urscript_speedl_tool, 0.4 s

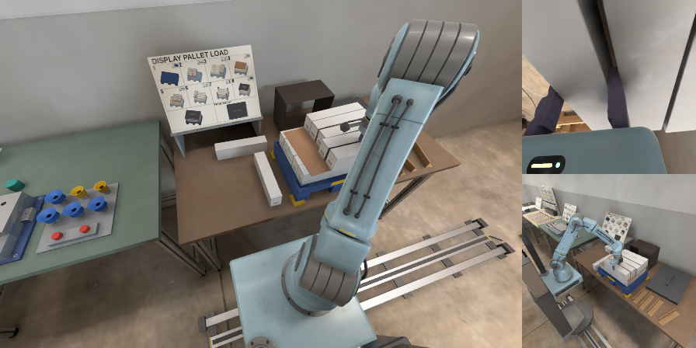R 375 529 538, -1 100 0, -28 -1 96, 49. Base. Camera 771, 0 80 60, 100 0 0

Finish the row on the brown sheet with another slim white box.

speedl(in_tool([0.000, 0.015, 0.017, 0.00, 0.00, 0.00]), a=5)
rq_move(111)
set_base([0.000, 0.000, 0.000])
